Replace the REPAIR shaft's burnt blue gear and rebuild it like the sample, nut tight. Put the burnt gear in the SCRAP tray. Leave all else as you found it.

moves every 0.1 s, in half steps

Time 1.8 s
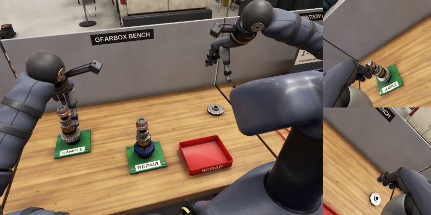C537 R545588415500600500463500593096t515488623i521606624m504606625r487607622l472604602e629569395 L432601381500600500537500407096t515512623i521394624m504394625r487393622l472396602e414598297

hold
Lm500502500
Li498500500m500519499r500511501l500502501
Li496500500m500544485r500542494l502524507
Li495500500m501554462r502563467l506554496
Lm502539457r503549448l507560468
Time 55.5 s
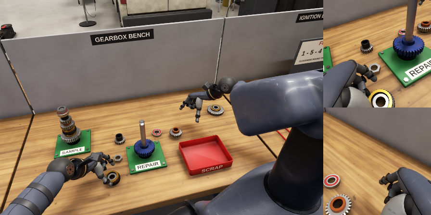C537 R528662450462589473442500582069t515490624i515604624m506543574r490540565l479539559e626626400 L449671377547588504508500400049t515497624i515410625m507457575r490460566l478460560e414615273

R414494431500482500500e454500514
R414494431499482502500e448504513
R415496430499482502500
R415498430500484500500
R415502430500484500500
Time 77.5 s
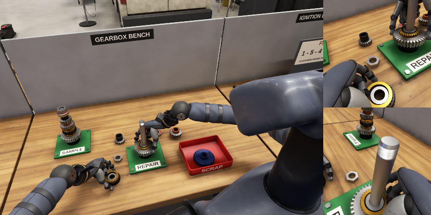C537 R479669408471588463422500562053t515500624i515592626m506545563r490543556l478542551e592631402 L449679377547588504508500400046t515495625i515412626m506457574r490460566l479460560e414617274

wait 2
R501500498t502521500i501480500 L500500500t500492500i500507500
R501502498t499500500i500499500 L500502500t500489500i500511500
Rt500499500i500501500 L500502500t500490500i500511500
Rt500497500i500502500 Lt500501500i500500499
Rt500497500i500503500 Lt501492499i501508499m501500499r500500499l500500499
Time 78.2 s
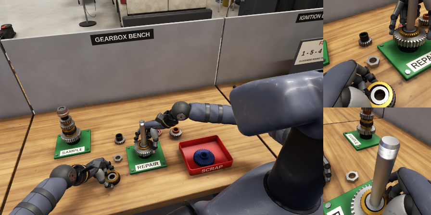C537 R479669408471588463422500562058t515497624i515596626m506545563r490543556l478542551e592631402 L449679377547588504508500400035t515488625i515420625m506457574r490460566l479460560e415617274

Rt500493500i500506500m500499503r500499502l500499501 Lt501482497i502518497m501500497r500500497l500500497
Rt500495500m500500506r500497503l501498505 Lt501475496i502524496
R502500501i500503500m500500506r500498506l500499503 Lm500500497r500500497l501500497
R505490507m500500506r500499504l501498503 L500496500t501473495i502527494m500500497r500500497
R514480516m500499505l501498503 L500488500t502473494m500500497r500500497l500500498
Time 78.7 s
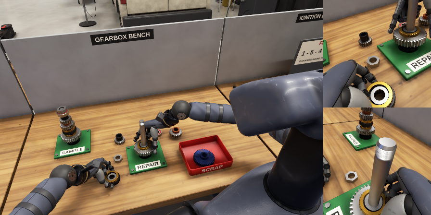C537 R479668408471588463422500562066t515491624i515600625m506544570r490540561l478540555e593631402 L449679377547588504508500400032t515486624i515422625m507457570r490460562l479460556e414617274

R532474533m500500504r500500502 L500470500m500500497r500500497l500500498
R553474549i500502499r500500502 L503444504
R566480558m500500501r500500502l500500502 L510414510m500500497r500499497l500499498
R572488561r500500502e556482505 L517396518
R573496562500498500500r500500502e556488501 L526394528
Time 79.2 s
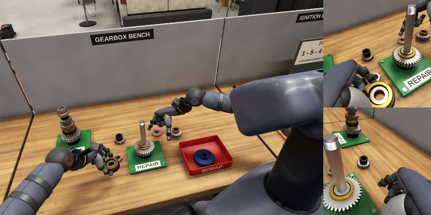C537 R495663423471588463422500562064t515491624i515598626m506543574r490540565l479538559e604627404 L451660379547588504508500400032t515486624i514422625m507457565r490459558l479459553e414614274

R573500562r500500502l500501501e552496496 L534398534i504527494m500499498r500499499l500499498
R573510559e547502493 L541404542
R570518556 L544408549
R553526542 L552418555m500499499r499499499e501496582
R532528526 L557426560e506488591
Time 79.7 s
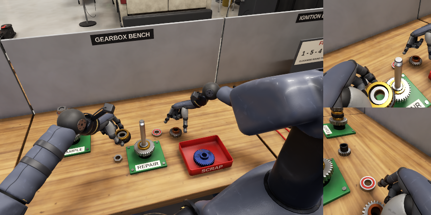C537 R512667436471588463421500562064t515491624i515598626m506543574r490540566l478539560e615628402 L463636392547588504508500400033t515486624i515422625m507455563r490458556l478458551e413613290

R512518511 L563438565
L563452568
L557476560
R501500498 L543500543
L523506521
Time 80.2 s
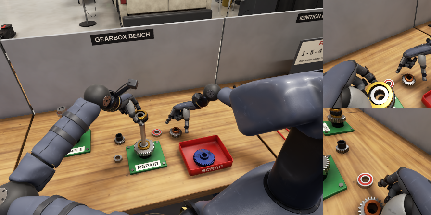C537 R513669437471588463421500562064t515491624i515598626m506543574r490540566l478539560e616629402 L478629407547588503508500400033t515486624i515421625m507455563r490458556l478458551e418612313

hold
hold
hold
hold
hold
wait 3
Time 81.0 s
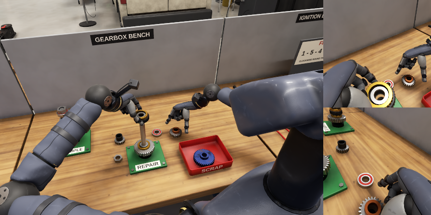C537 R513669437471588463421500562064t515491624i515598626m506543574r490540566l478539560e616629402 L478629407547588504508500400033t515486624i515422625m507455563r490458556l478458551e419612314

R503506499t501509500i500496499 L500502500
R503512499t501513500i500493499 L500508500
R503518499t500511500i500492499 L500516500
R501522498t500503500i500498500 L501522498
R501526498t500513500i500487500m500500498r500500498l501500498 L501536498
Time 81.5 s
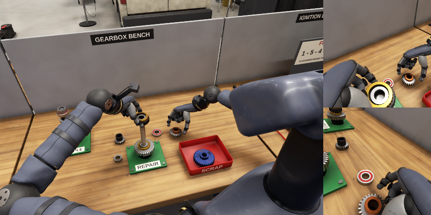C537 R513672437471588463421500562048t515504624i515590625m506543574r490540566l478539560e616631401 L478633407547588504508500400033t515486624i515422625m507455563r490458556l478458551e419614313

R500526500t500506500i500494500m501500500r500500499l501500500 L500554500
R500520500t500514499i500487499m500500498r500500498l500500498 L500576500
R501514498t500494500i500506500m500500501r500500501l500500501 L501590498e503534486
Ri500508500 L501590498e503530486
Rt500491500i500509500 L500578500e502524488
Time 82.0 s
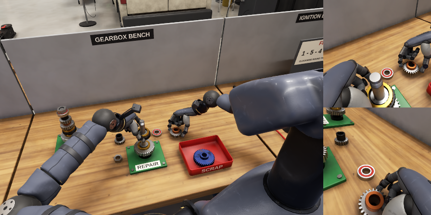C537 R513677437471588463421500562042t515508625i515587626m506543574r490540566l479539559e616633400 L478653407547588504508500400033t515486624i515422625m507455563r490458556l478458551e419621310

R500498500t500497500i500502500 L500554500e504522493
L501530498e502512496
Ri500498500 L500510500
hold
hold
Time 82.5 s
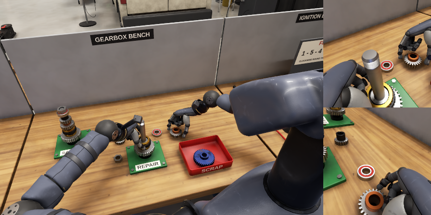C537 R513677437471588463421500562046t515505625i515588626m506543574r490540566l479539559e616633400 L478662407547588504508500400033t515486624i515422625m507455563r490458556l478458551e420624309

L501496498
Rt500503500i500497500 L501498498t501479497i502520497r500499500
R501500498t500511500i500489500 L501500498t501493499i501507499
R499502497i500489500 L500500500t500501500i500499500r500501500
Rt500509500i500490500 L500500500t500502500i500498500r500501500
Rt500501500i500496500 Lt500503500i500497500
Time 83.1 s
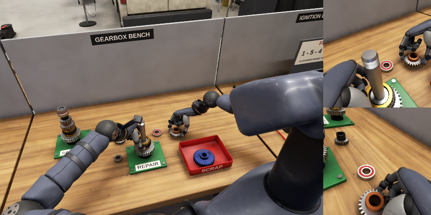C537 R513677437471588463421500562034t515513625i515581626m506543574r490540566l479539559e615633400 L478662407547588504508500400036t514488624i515420625m507455563r490458556l478458551e420624309

Rt501511498i502487498m500500498r500500498l500500498 Lt500504500i500496500
Rt502521496i503478495m500500497r500500497 L498500499t500508500i500493500m500501505r500500503l500501503
Rt501524496i502476495m500500497r500500497l501500497 L491490500t500505500m500502507r500501504
Rt501527494i502473494m500500497r500500497 L478480504t501503500m500502508r500501507l501502506
R500496500m500500497r500500497l501501498 L450478517t501500500m500500506l501501503
